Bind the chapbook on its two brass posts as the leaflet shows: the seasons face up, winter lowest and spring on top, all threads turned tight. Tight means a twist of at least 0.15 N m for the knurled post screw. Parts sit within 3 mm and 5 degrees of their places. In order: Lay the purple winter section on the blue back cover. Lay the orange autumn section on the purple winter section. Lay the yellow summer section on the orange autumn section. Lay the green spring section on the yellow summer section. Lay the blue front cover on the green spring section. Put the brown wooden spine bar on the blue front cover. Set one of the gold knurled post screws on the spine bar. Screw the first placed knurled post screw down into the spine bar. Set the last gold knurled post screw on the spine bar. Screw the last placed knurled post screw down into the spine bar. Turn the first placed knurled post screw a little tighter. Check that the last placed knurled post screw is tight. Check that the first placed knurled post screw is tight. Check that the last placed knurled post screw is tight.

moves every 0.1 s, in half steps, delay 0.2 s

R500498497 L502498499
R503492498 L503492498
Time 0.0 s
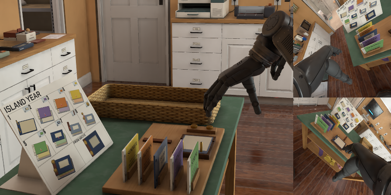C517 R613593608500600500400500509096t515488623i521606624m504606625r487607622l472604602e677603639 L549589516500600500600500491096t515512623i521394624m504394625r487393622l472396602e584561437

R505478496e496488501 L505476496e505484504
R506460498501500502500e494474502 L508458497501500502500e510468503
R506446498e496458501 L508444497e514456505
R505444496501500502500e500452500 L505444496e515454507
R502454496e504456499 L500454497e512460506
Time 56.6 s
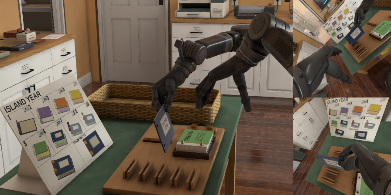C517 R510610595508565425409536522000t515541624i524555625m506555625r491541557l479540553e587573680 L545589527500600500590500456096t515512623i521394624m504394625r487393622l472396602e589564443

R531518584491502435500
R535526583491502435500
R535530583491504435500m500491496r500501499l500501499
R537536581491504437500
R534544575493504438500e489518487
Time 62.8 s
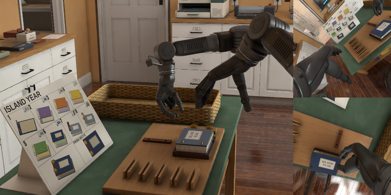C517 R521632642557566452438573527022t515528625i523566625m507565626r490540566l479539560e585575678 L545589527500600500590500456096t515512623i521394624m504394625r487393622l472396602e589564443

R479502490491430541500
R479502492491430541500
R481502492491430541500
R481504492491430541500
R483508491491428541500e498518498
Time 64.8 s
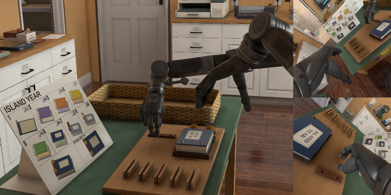C517 R503649638500600500472500404022t515528625i523566625m507565626r490540566l479539560e582593671 L545589527500600500590500456096t515512623i521394624m504394625r487393622l472396602e589564443

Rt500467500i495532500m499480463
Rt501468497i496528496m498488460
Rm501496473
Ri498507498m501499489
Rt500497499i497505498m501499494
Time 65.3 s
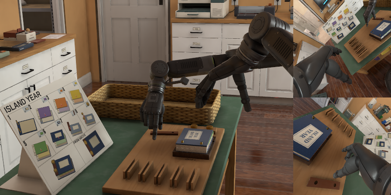C517 R503649638500600500472500404066t515491624i519600626m505544580r490540566l479539560e582593671 L545589527500600500590500456096t515512623i521394624m504394625r487393622l472396602e589564443

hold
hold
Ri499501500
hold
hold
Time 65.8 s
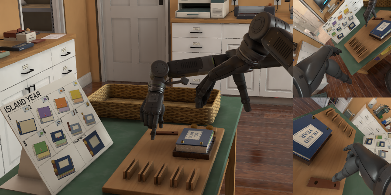C517 R503649638500600500472500404072t515488623i516606624m506543574r490540566l479539560e582593671 L545589527500600500590500456096t515512623i521394624m504394625r487393622l472396602e589564443

R505500508500498500500t500504501i500499500
R507502513500496500500t500511501i500495501
R510504525500494500500t500515501i500490501
R513506535500490502500t500514497i500490500
R515508541500488502500t500512491e505496508
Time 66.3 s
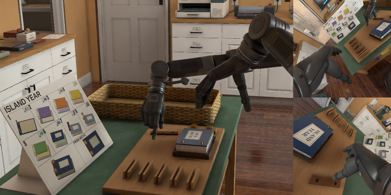C517 R503649640500600500474500403060t516495624i516598626m506543574r490540566l479539560e582594671 L545589527500600500590500456096t515512623i521394624m504394625r487393622l472396602e589564443

R518508543500488500500t500512483i499492491
R518506543500488500500t500509486i500489484
R518508543500488500500t501510491i501489484
R517510539500490500500t500504497i501491490
R515510535502490500500t500504498i500497496
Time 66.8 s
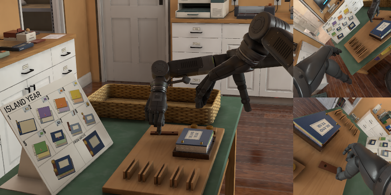C517 R507652650500600499484499401032t516515608i515580614m506543574r490540566l479539560e583593673 L545589527500600500590500456096t515512623i521394624m504394625r487393622l472396602e589564443

R510508525t500503499i500498499
R505508516500496500500t500500499i500499500
R504508506t500501500i500496499m500500499r500500499l500500499
R504508502500498500500t500502500i500497500m500501500r500499500l500501500
R502508500t500501500i500498499r500500499l500500499
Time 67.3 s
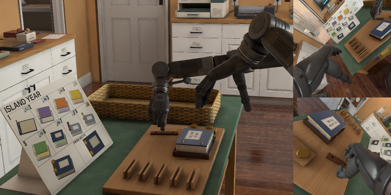C517 R509655656500600500490500401024t516520606i516574608m506543574r490540566l479539560e583594672 L545589527500600500590500456096t515512623i521394624m504394625r487393622l472396602e589564443

R502508500t500499500i500499500r500500501l500500501
R502508500t500499500i500498500r500501500
R502508500t500502500i500496500m500500498r500500499l500500499
R502508500t500501500i500499500m500499500r499500500l501500500
R502508500i500501500l501500500
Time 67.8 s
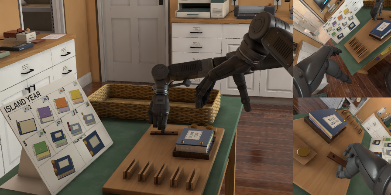C517 R510657656500600500490500400022t516521606i517571607m506544574r490540566l479539560e583595671 L545589527500600500590500456096t515512623i521394624m504394625r487393622l472396602e589564443

R502508500m500500501r500500501l500500501
R502508500
R502508500
R502506500
hold
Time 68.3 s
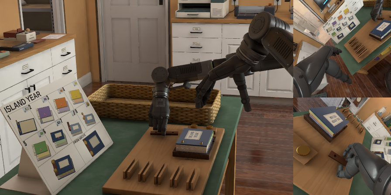C517 R510660656500600500490500400020t516522606i517571607m506544574r490540566l479539560e582597670 L545589527500600500590500456096t515512623i521394624m504394625r487393622l472396602e589564443

hold
Rt501502500i500498500
Rt501504500i500495500
R502500500t501504500
Rt500504500i500495500
Ri500495500
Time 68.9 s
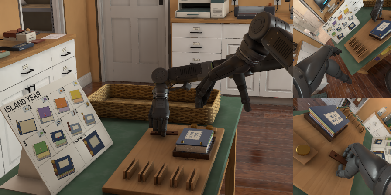C517 R510661656500600500490500400017t517524606i517568607m506544574r490540566l479539560e582597670 L545589527500600500590500456096t515512623i521394624m504394625r487393622l472396602e589564443

Rt500502500
Rt501502500i501495500
Rt501503500i501495500
Rt500499500i500499500
Rt500502499i500498499m500500499r500500499l500500499
Rt500504498i500496498m500500497r500500497l501500497
Rt500506498i501495498
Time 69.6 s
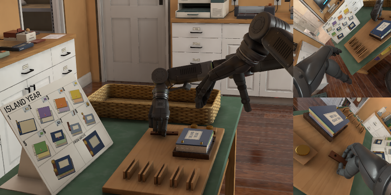C517 R510661656500600500490500400010t517528606i518562608m506544574r490540566l478539560e582597669 L545589527500600500590500456096t515512623i521394624m504394625r487393622l472396602e589564443

Rm500500497r500500497l501501497
Rt500506498i501493497m500500497r500500497l501500497
Rm500500497r500500497l500500498
Rm500500497r500500497l500500498
hold
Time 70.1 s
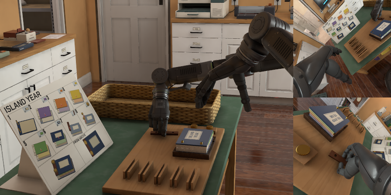C517 R510661656500600500490500400009t518530606i518563608m506544570r490540562l479540555e582597669 L545589527500600500590500456096t515512623i521394624m504394625r487393622l472396602e589564443

Rm500500497r500501497l500501498
R500498502
R500494502m500500497r500501498l500501498
R502488500
R504476496500504500500m500501498r499501499
R505462488500506500500
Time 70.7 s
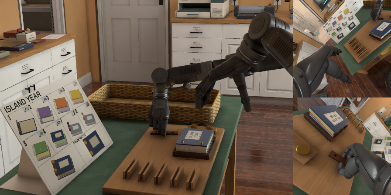C517 R510660656500600500490500400009t517530607i518563608m506544564r490541557l478541552e582597670 L545589527500600500590500456096t515512623i521394624m504394625r487393622l472396602e589564443

R508446475500514500500e528476544
R511438461500520500500r500501499l500501499
R518440446500522500500
R523446434498518500500
R530464427498512500500
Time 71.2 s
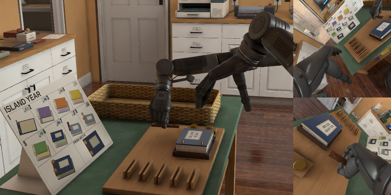C517 R511650650500600501480501402009t517530607i518563608m506545563r490542556l478542551e587593678 L545589527500600500590500456096t515512623i521394624m504394625r487393622l472396602e589564443

R535480419
R537492415
R539494414
R539494414e500494502
R541494414
